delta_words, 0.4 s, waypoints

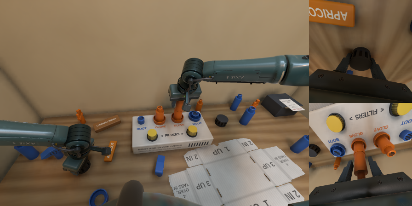R 109 385 439, -3 93 36, -99 1 -11, 45. L -287 519 236, -34 94 6, -15 0 -99, 55. Base. Head -8 41. Camera 541, 0 66 76, 100 0 0

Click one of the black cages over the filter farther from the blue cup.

R up 11 tipaway 0 open 1 L right 1 up 10 tipaway 0 close 8 B500500500
